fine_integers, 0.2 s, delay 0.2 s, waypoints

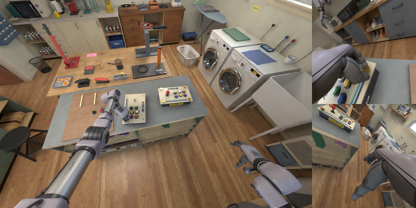R 399 -420 194, 0 0 -100, 100 0 0, 96, tips 15 -12 123, 26 105 124, 5 106 125, -16 106 122, -40 102 103. L 525 338 75, 0 0 -100, 42 91 0, 22, tips 14 -28 125, 22 -65 125, 5 -63 125, -12 -42 57, -28 -39 51. Base. Head 11 57. Camera 229 14 855, 53 11 -84, 20 -98 0
39914,-42037,19392,-22213,-22213,-8,9600,1502,-1206,12306,2592,10543,12444,500,10634,12532,-1610,10619,12174,-3972,10202,10318,52540,33761,7504,-6770,-30647,29,2162,1407,-2755,12457,2208,-6517,12536,500,-6317,12502,-1166,-4180,5655,-2755,-3925,5085,0,0,0,1997,9993

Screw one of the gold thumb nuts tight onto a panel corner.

39796,-42063,19321,-22212,-22208,-4,9600,1499,-1201,12307,2592,10539,12445,500,10631,12533,-1610,10615,12175,-3972,10200,10320,52398,33948,7404,4714,-31070,-35,3461,1496,-2158,12439,2318,-7319,12539,500,-7112,12532,-1166,-4085,6168,-2755,-3825,5485,18,34,0,1974,9998
